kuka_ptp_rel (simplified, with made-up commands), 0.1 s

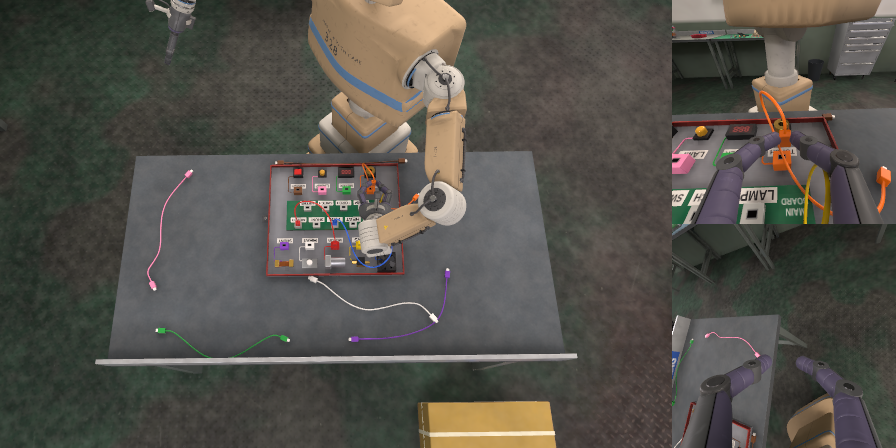R joints 140 57 -119 121 -70 -3 -77, 464 -350 282, 59 2 -80, -53 -74 -41, 27, tips 0 -22 146, 0 22 147. L joints 84 51 -119 84 -69 65 75, 221 266 77, -60 -70 -40, -76 65 2, 8, tips 0 14 146, 0 -11 146. Torso joints 481. Base. Camera 703 664 1437, -22 -26 -94, -76 65 0

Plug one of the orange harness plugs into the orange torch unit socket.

L: PTP_REL {A1 -0.82, A2 -0.62, A3 -0.29, A4 -1.01, A5 0.47, A6 0.13, A7 -0.48}
L: GRIP(0.0)
